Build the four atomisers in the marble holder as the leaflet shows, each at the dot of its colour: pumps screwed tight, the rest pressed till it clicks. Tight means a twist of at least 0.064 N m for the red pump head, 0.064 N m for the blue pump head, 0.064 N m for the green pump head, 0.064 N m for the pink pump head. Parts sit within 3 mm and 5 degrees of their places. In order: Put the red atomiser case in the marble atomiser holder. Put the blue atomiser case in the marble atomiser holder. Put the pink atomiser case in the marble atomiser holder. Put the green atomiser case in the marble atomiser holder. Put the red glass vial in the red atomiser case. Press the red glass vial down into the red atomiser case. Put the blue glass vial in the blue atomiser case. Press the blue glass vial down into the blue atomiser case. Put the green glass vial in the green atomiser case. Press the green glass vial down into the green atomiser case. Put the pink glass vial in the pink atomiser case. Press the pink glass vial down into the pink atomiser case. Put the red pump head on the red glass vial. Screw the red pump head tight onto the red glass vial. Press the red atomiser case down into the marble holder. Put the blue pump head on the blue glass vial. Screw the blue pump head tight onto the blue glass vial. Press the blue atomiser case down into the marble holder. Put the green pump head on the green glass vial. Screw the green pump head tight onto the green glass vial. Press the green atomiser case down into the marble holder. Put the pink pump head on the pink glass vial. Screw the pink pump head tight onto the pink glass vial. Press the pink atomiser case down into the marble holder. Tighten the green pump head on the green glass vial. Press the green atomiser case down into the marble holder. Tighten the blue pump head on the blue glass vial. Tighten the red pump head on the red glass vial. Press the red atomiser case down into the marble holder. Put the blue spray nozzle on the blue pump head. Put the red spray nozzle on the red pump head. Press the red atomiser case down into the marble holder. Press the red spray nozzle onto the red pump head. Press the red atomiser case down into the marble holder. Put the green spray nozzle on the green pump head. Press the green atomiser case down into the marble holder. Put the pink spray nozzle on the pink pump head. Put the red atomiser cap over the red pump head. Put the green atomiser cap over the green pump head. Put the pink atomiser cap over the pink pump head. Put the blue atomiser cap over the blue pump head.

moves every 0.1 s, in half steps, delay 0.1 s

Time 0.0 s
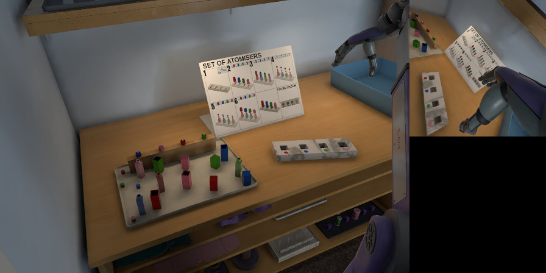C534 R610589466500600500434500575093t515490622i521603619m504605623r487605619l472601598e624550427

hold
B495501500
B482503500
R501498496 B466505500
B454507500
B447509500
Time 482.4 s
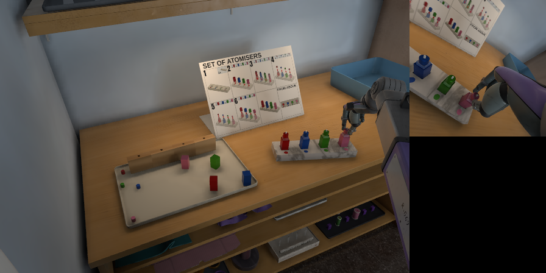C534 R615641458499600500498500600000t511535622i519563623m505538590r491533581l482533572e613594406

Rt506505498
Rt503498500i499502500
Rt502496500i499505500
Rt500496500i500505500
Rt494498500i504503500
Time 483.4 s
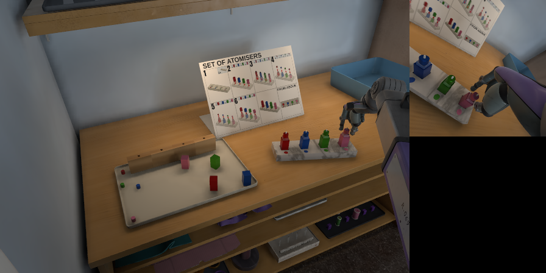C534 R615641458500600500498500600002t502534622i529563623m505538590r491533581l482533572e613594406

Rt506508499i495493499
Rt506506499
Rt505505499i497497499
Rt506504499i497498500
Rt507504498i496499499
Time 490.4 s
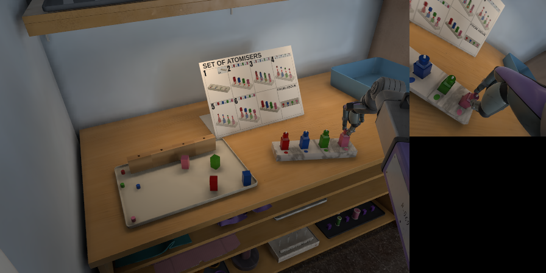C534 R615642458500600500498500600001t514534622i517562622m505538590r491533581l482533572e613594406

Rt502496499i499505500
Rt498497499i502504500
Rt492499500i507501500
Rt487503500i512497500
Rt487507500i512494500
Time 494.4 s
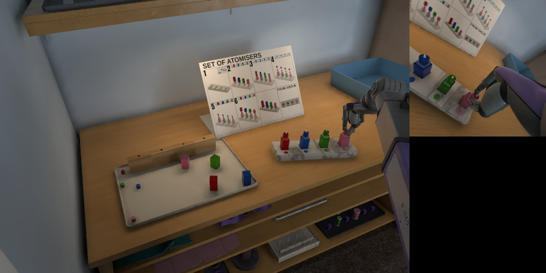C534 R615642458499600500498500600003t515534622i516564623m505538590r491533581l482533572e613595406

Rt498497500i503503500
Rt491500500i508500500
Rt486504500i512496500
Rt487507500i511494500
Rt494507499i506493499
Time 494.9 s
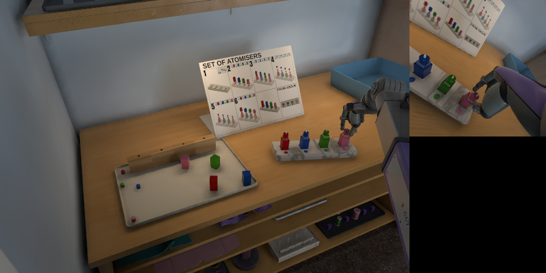C534 R615642458499600500498500600004t505533622i525565623m505538590r491533581l482533572e613595406

Rt501507499i500493499
Rt505508499i496493499
Rt506506499i496495499
Ri497497499
Rt505505499i497498500
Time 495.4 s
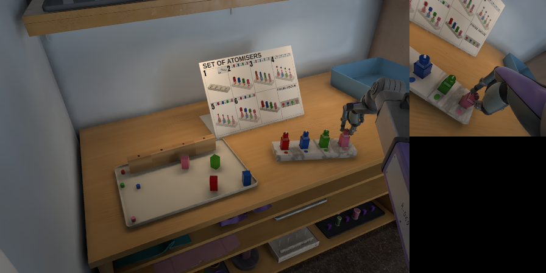C534 R615642458499600500498500600000t504538622i526558622m505539590r491533581l482533572e613595406

Rt506504498i496498499
Rt507504498i495499499
Rt508503498i495498499
Rt509504498i495497499
Rt508504498i495496499
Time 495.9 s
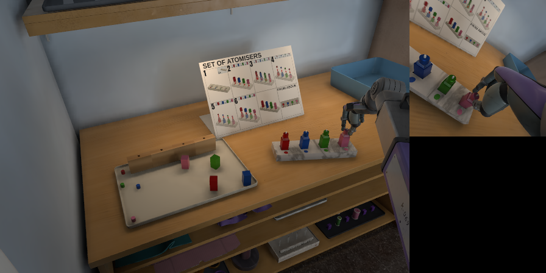C534 R615642458499600500498500600000t509536622i521562622m505538590r491533581l482533572e613595406

Rt507505498
Rt504500500i498500500
Rt502498500i499502500
Rt501495500i499505500
Rt499496500i501504500
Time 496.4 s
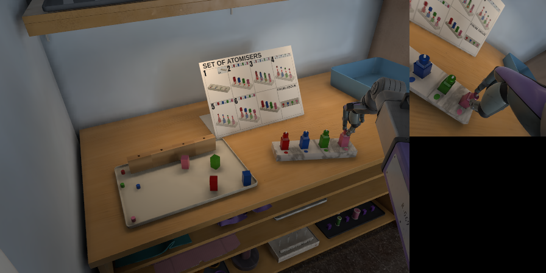C534 R615642458500600500498500600003t516534622i516564623m505538590r491533581l482533572e613595406

Rt493498500i506502500
Rt488503500i511498500
Rt486506500i512494500
Rt491508500i508493500
Rt498507499i502493499
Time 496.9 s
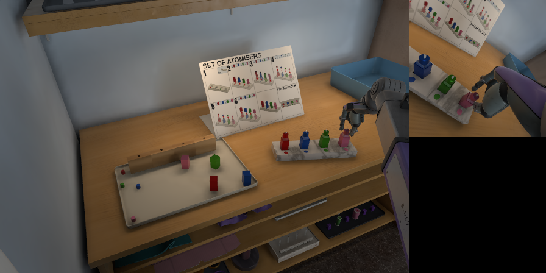C534 R615642458500600500498500600004t505533622i526565623m505538590r491533581l482533572e613595406

Rt504508499i497493499
Rt506508499i495493499
Rt506506499i497496499
Rt505505499i497497499
Rt506504498i497498499
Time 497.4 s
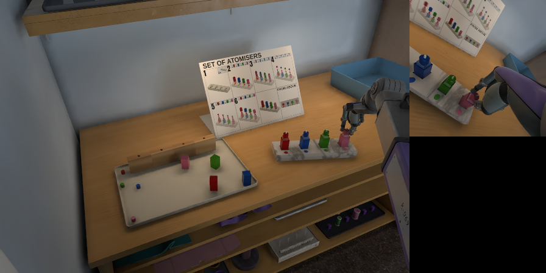C534 R615642458499600500498500600000t504538622i526558622m505539590r491533581l482533572e613595406

Rt507504498i496499499
Rt508503498i495498499
Rt509503498i495498499
Rt508504498i495496499
Rt508505498i496496499
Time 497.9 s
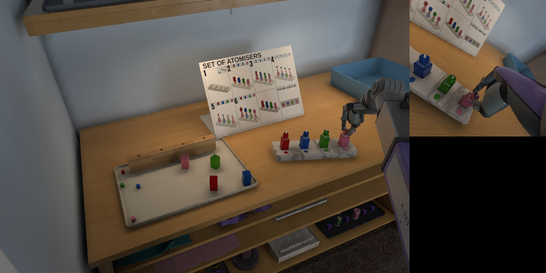C534 R615642458499600500498500600000t510535622i520562622m505538590r491533581l482533572e613595406

hold
Rt504499500i498501500
Rt503496500i499504500
Rt502495500
R498500499t497497500i504503500
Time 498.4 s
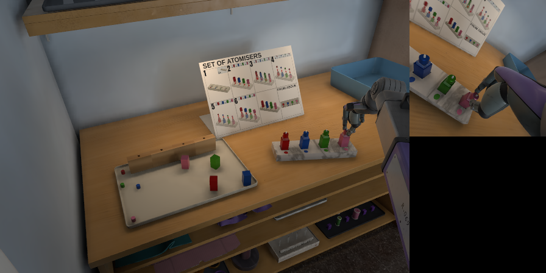C534 R615642458499600500498500600005t516532622i515566622m505538590r491533581l482533572e613595406

Rt490501500i509500500
Rt486505500i512496500
Rt488507500i511494500
Rt495507500i505493500
Rt502508499i499493499
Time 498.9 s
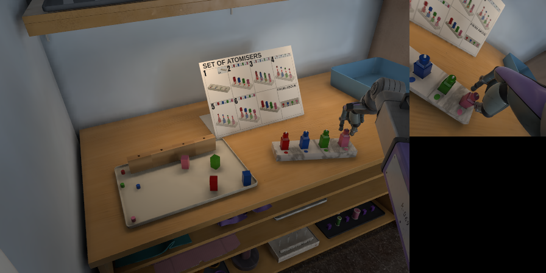C534 R615642458500600500498500600000t502535622i529563623m505538590r491533581l482533572e613595406

Rt506508499i495492498
Rt507506499i496495499
Ri497497499
Ri497498500
Rt506504499i496499500
Rt508503498i496499499
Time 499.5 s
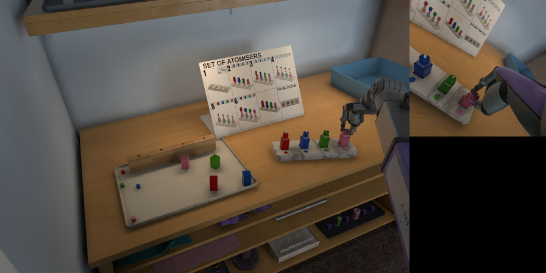C534 R615642458499600500498500600000t504538622i525558622m505539590r491533581l482533572e613595406

Rt509503498i495499499
Rt510504498i495498499
Rt509505498i495498499
hold
Rt502503499
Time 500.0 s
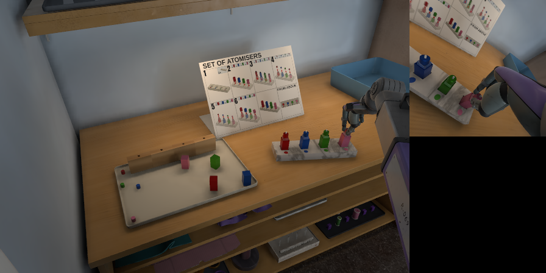C534 R615642458499600500498500600000t514537621i518560622m505538590r491533581l482533572e613595406

Rt500498500i499501500
Rt500493501i499506500
Rt500491501i498508500
hold
Rt499497500i499503500
Rt499499500i501501500
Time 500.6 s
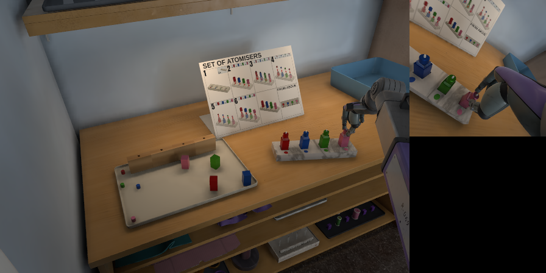C534 R615642458499600500498500600007t516531622i515567622m505539590r491533581l482533572e613595406

hold
Ri500500501
Rt499499501i499499501m501498498r500499498l500499499
Rr501499497l501499499
Rm501498498
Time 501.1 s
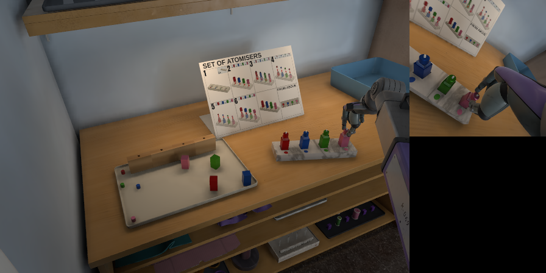C534 R615642458500600500498500600008t515529622i516568623m506538589r491533581l482533572e613595406

R500494500500494500500r500499498
R500490500500488500500m500500499
R500482500500478500500
R501480498500470500500
R502476499500466500500
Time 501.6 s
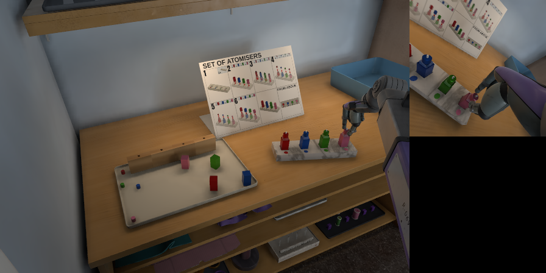C534 R615640458500600500490500600008t515529622i515566623m506536587r491532579l482532571e615593407

R502476501500468500500
R499478502500472500500
R500484500500478500500
R501490498500486500500
hold
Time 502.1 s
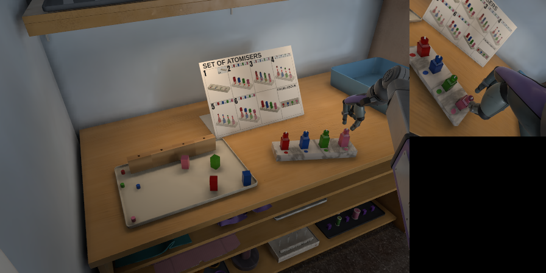C534 R615636458500600500466500594008t515529622i515566623m506537587r491532579l482532571e621589410

R498498499
hold
hold
Rt500499500i500502500
Rt500493501i501509501m499504507
Rt500484501i502517500m498516523
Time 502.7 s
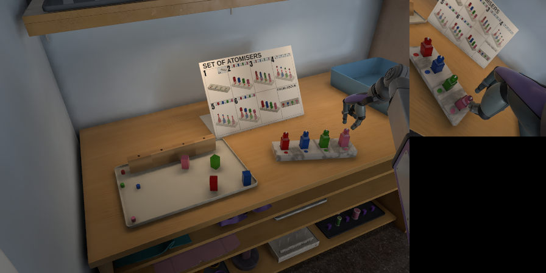C534 R615635458500600500464500593008t515529622i515567623m506537587r491532579l482532571e621589410

Rt500473501i504526498m499545534
Rt501471500i505524498m500555529
Rt500476498i505515498m502545514
Ri505509498m502524502
Ri503507498m501515499
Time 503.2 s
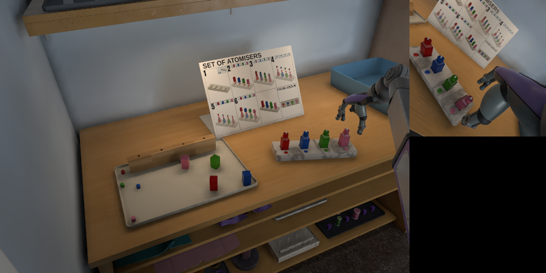C534 R615635458500600500464500593075t515500624i520595622m505584624r491532579l482532571e621589410

Rm500509499
R500504500t500502500i501496501m500498499
R500512500t500506500i500491503m500490500
R498520499t500509500i500490503m500489500
R499522498t500511500i500492502m500490500
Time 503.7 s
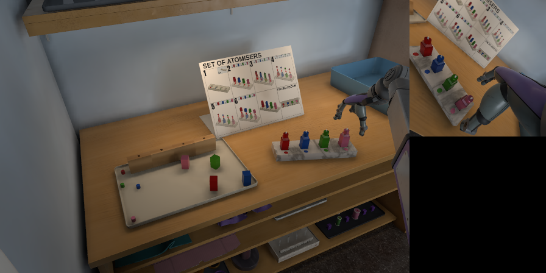C534 R616636459500600500464500593090t515493622i524598621m506598623r491532579l482532571e621590410

R499520498t500511500i500492501m500490500
R501516498t500511500i500490501m500489500
R500512500t500510500i500489500m500489500
R500506500t500508500i500489500m500489500
Rt500507500i500490500m500489500
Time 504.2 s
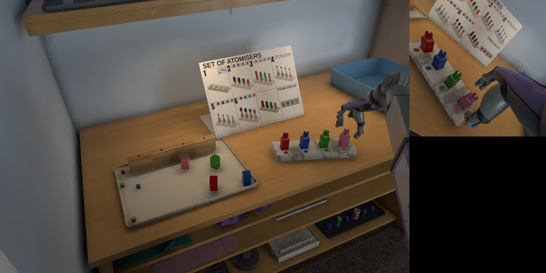C534 R615641458500600500464500593058t515509622i524583623m506582623r491532579l482532571e621594410

Rt500506500i500490500m500494500
Rt500507500i500495500m500494500
Rt500508500i500496500
Rt500508500
Rt500500499i500497499m500498499
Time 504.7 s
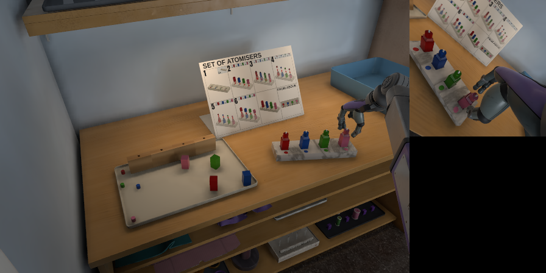C534 R615641459500600500464500593038t515518622i524571623m506571623r491532579l482532571e621594410

Rt500504498i500495499m500496498r500499496l501500498
Rt500502500i500497500m500497500r500500499l500500501
Rt500504501m500496501l500500501
Rt500503501i500498501
Rt500505500i500496500m500495500
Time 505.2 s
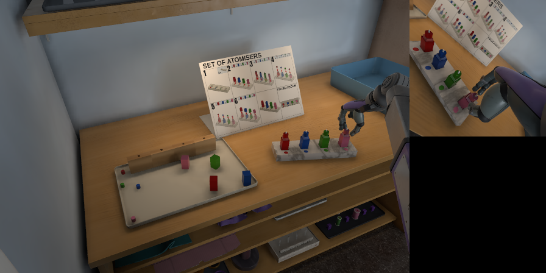C534 R615641459500600500464500593026t515525622i524566623m506566623r491532578l482532570e621594410

Rt500506500i500494500m500494500
Rt500505500i500494499m500494500
Rt500505500i500495499m500496500
Rt500505500
Rt500508497i499497499m500496498r500499499l501500500
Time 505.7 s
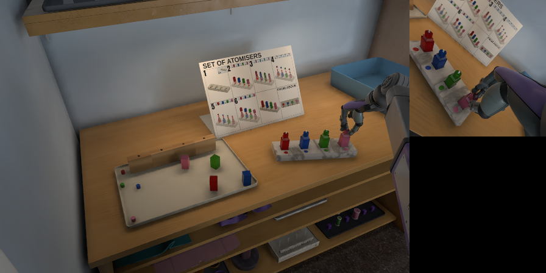C534 R615641459500600500464500593013t515531622i524560622m506558623r491532578l482532570e621594410

Rt502518493i498492498m499491496r500499496l501500497
Rt503526488i497487496m499486493l502499496
Ri498486495r500499496
Ri497484495m500487494r500499496l502500496
Rt503524489r500499496l501499496
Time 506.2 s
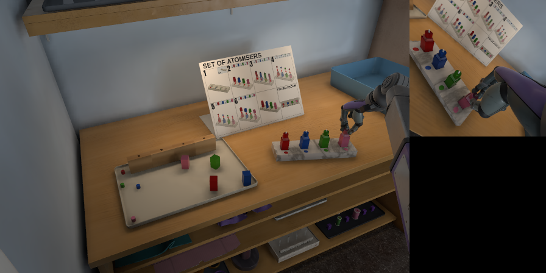C534 R615641459500600500464500593008t515535621i524559622m506556622r491531575l483531567e621594410

Rm499488494r500499496l501499496
Rm498489495r500499496l501499496
Rt502524489i499487496m499491495r500499496l501500497
Rt502523490i499488496m500492496r500499496l501500497
R499498498500504500500t502522490m500493496r500499496
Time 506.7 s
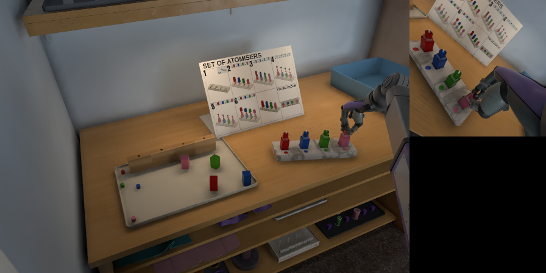C534 R615641459500600500464500593008t516533622i523558622m505554622r491529571l483530561e621594410

R499498498500508500500t502520492i497490497r500500496l500501498
R498498499500516500500t502518493i498491497m499493497r500500496
R500498500500522500500t502516493m500494497l500501499
R500498500500530500500i498490497r500500497
R499498498500536500500t502519492i497488496m500492496r500500497
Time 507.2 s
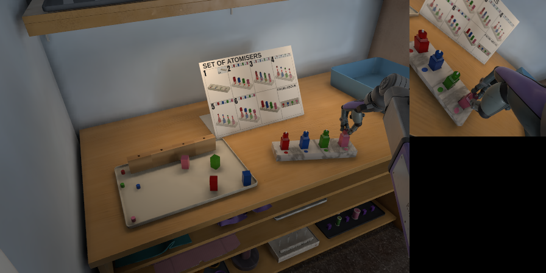C534 R615641459500600500470500596008t515534622i524559622m506556622r492529566l483531557e619594409

R499498498501540498500t503524489i496486495m499489494
R499498498501540498500t505524489m499488494
R498498499500540500500t506525489m499487494
R498498499500542500500t507525489i497486495
R498498499500540500500t508525489
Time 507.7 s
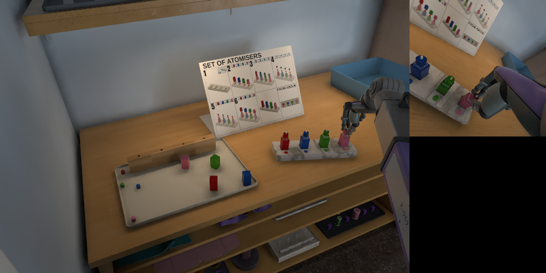C534 R615641458500600500504500600008t512534621i523558622m506556623r492528565l483531556e612594406

R501498498501532498500
R501498498501522498500
hold
Rt510526488
hold
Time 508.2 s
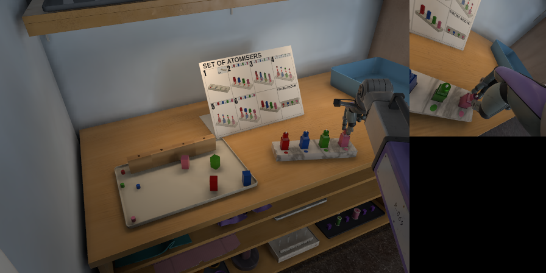C534 R615641458500600500527500596008t511534621i523558622m505556623r492528564l483531556e606594406

hold
Rt505515494i498490497m500495497r500500499
Rt500502499i500497499m500501500r500500499
Rt499499500i500499500m500503501r499500500l500500499
Rt499498500i500499500m500503501r499500500l500500499
Ri499500500r500500499l500500501
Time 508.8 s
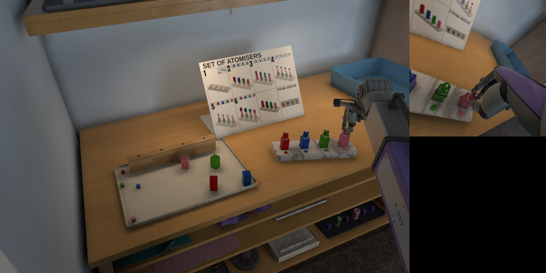C534 R615641458500600500527500596009t512534621i524560622m505555622r492528565l483531556e606594406

Rt500499500m500502500r501500500l500500501
Rt500496500i500507500m500505500
Rt502492500i500511500m500512500r500501504l500499505
Rt502493500i500512500m501511500r499501506l500500509
Rt502497500i500506499l500500508
